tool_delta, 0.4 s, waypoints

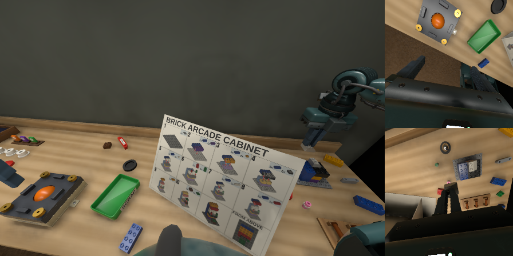R 405 308 334, 1 100 0, 99 -1 -16, 8. L -435 253 147, 1 100 1, 99 -1 14, 110. Base. Camera 1355, 0 59 80, 100 0 0

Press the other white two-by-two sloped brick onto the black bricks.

R500500500500500500492 L500500500 B485445499
